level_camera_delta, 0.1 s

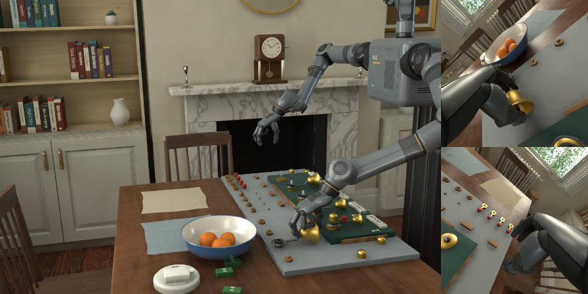R 202 472 1979, 1 100 0, -98 1 -20, 54, tips 17 11 123, 27 82 125, 6 82 125, -13 40 67. L 254 597 1275, 0 100 0, 98 0 19, 50, tips 17 -15 123, 27 -80 125, 6 -82 125, -13 -40 66. Base. Camera 654, -1 24 97, 100 3 0

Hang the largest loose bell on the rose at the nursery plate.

R500500500500500500499t500500500i500500500m500500500r500500500 L501500500500500500497t500496500i500499500m500499500r500500500 B500500500
